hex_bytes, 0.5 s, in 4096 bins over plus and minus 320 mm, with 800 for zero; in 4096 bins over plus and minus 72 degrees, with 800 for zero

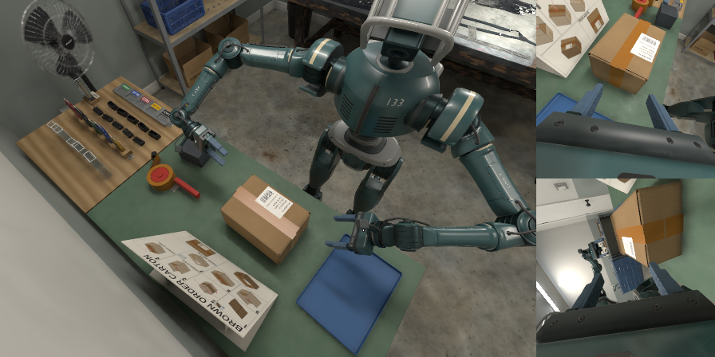R -184 755 555, 73 34 -60, -26 94 22, 80. L 177 772 285, -70 64 31, 40 -1 92, 76. Base. Camera 1830, -3 85 52, 100 3 0

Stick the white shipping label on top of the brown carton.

8008008008008008004616717575C6805803803456800800800
